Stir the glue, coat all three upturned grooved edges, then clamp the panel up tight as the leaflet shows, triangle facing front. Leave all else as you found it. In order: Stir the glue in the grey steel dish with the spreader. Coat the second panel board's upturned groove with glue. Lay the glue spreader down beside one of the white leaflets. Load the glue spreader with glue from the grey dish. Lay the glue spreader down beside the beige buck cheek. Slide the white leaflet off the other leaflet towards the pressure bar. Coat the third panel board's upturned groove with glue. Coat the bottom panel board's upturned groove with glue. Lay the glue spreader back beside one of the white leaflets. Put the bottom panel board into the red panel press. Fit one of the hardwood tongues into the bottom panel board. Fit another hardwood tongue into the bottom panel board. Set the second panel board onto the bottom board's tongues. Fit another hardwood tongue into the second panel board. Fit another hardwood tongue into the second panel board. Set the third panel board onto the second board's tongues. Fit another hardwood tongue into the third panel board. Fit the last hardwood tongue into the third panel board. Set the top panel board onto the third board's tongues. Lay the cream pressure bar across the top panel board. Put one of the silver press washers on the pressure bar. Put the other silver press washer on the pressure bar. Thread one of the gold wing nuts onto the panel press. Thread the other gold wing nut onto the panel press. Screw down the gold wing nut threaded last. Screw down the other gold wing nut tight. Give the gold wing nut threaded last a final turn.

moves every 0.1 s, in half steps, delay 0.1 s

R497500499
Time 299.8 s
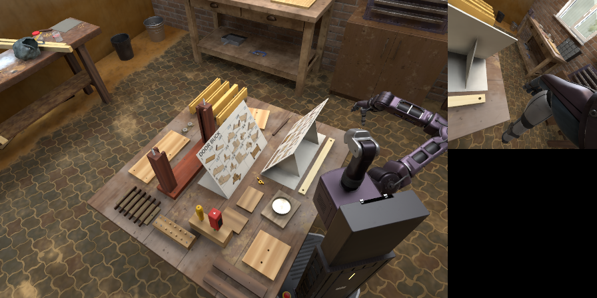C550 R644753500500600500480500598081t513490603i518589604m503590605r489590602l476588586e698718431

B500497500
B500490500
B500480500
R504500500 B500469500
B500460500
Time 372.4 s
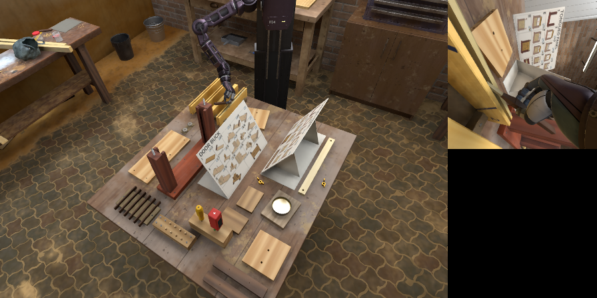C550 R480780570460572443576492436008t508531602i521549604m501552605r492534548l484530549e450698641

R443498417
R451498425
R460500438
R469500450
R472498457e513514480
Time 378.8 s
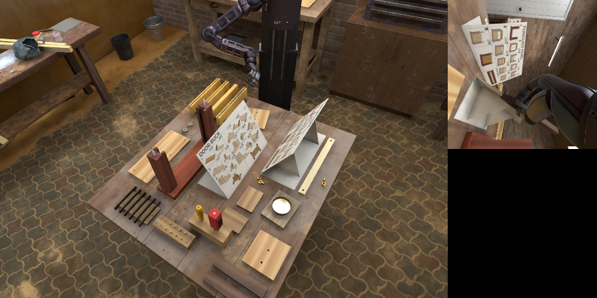C550 R519753577457554428566464433008t508531602i521549604m501552605r492534548l484530549e462708640

B505536487
B506540485
R504500499 B506544484
B507548483
B507551482
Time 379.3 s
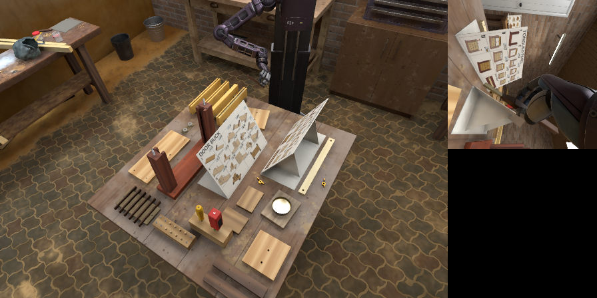C550 R536753574452554431561464430008t508531602i521549604m501552605r492534548l484530549e484708641

B508554480
B508558479
B509561478
B509563478
B509566477
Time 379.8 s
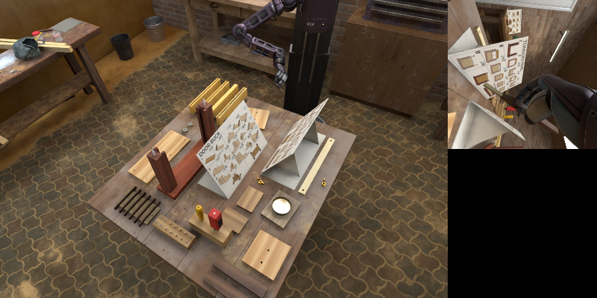C550 R559753569447554435556464425008t508531602i521549604m501552605r492534548l484530549e512708640

B510569475
B511570474
B511572474
B511573474
B511574473
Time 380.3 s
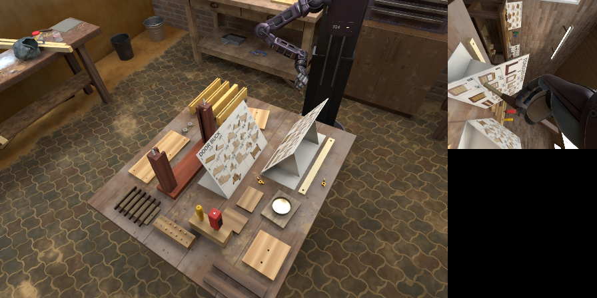C550 R586753561441554440548464420008t508531602i521549604m501552605r492534548l484530549e546708635

B511575473
B511576473
B511576473
B511576473
B511575473
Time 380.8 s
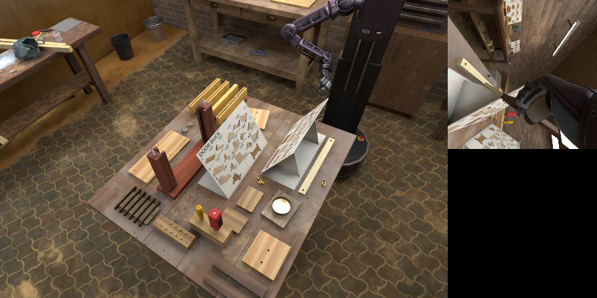C550 R614753549435554446540464416008t508531602i521549604m501552605r492534548l484530549e582708627

B511575473
B511574473
B511572474
B511571474
B510570475
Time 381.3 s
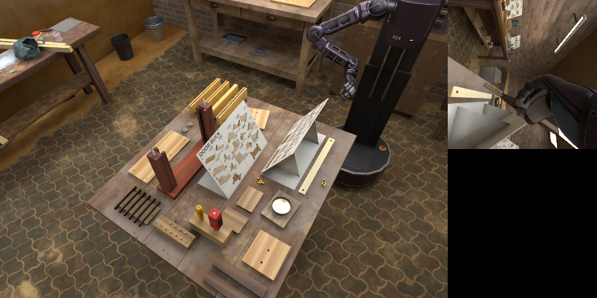C550 R639753535430554453532464412008t508531602i521549604m501552605r492534548l484530549e615708616

B510569475
B510566476
B509563477
B509561478
B508558479
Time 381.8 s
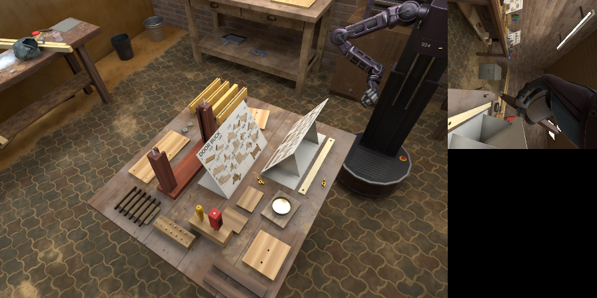C550 R659753522427554459524464410008t508531602i521549604m501552605r492534548l484530549e639708606

B508554481
B507550482
B507547483
B506543485
B505539486
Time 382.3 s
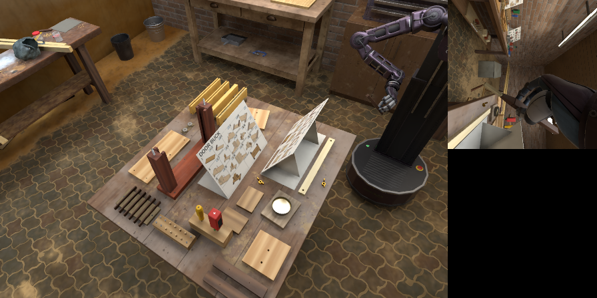C550 R676753508424554464518464408008t508531602i521549604m501552605r492534548l484530549e665708592

B504536487
B504531489
B504527491
B503522492
B502517493
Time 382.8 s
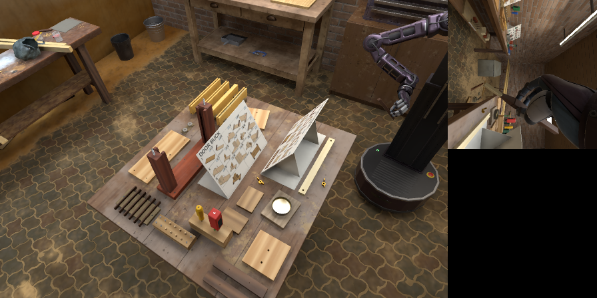C550 R685753500423554467514464408008t508531602i521549604m501552605r492534548l484530549e677708585

B502512495
B501508497
hold
hold
hold
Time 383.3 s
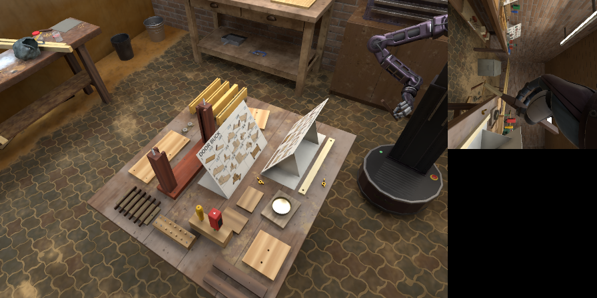C550 R687753499422554468513464408008t508531602i521549604m501552605r492534548l484530549e680708583

hold
hold
hold
B503501499
B510502496
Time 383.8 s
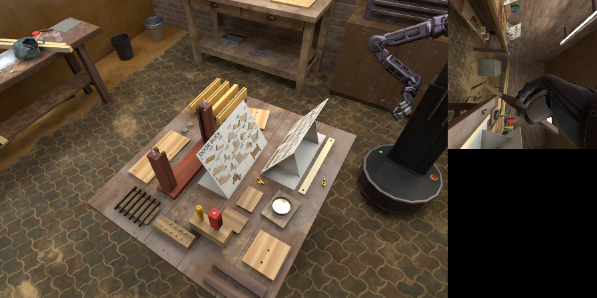C550 R687753499422554468513464408008t508531602i521549604m501552605r492534548l484530549e680708583

B517504493
B525505490
B532507488
B539508485
B545509482
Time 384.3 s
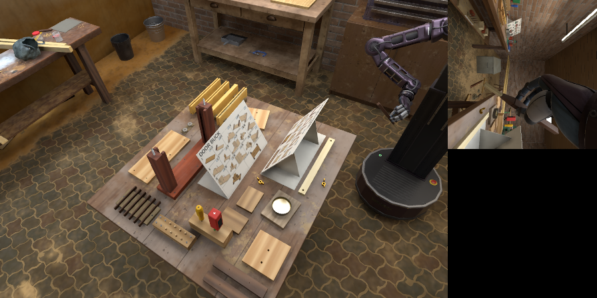C550 R679753491421554471510464407008t508531602i521549604m501552605r492534548l484530549e676708577

B550510480
B556512478
B561512476
B564513475
B567513474
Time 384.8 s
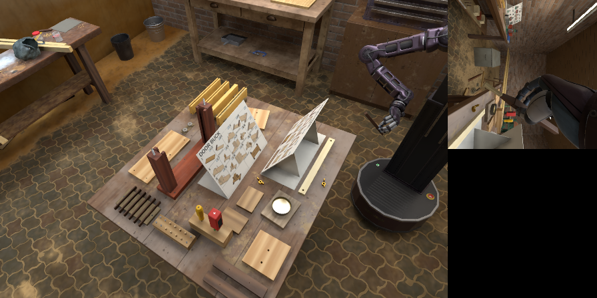C550 R657753473419554478502464407008t508531602i521549604m501552605r492534548l484530549e660708558

B570514472
B570514472
B572514472
B572514472
B569513473
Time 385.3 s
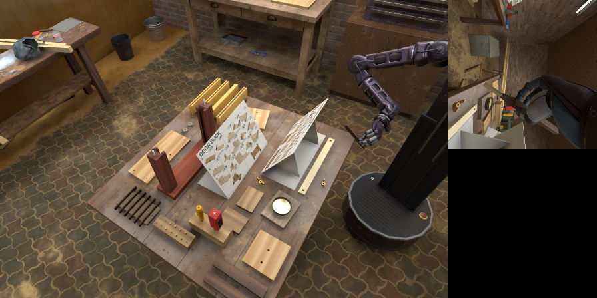C550 R630753454417554486492464407008t508531602i521549604m501552605r492534548l484530549e642708538

B567513473
B565513474
B562512476
B558511478
B552511479
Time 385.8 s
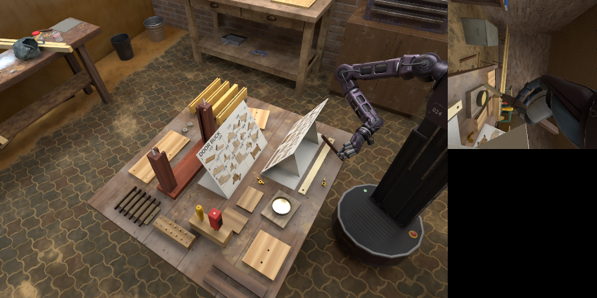C550 R605753441416554494484464408008t508531602i521549604m501552605r492534548l484530549e627708525

B547510481
B541508484
B535507487
B527506489
B520504492
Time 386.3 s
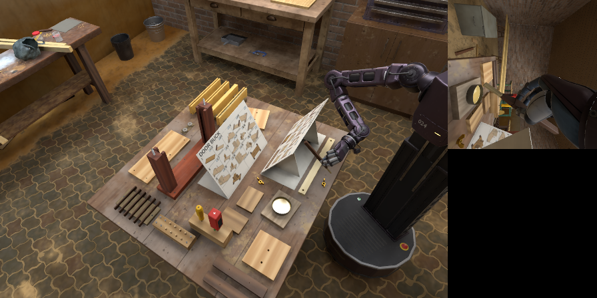C550 R586753433416554499478464409008t508531602i521549604m501552605r492534548l484530549e611708514

B512503495
hold
hold
hold
hold
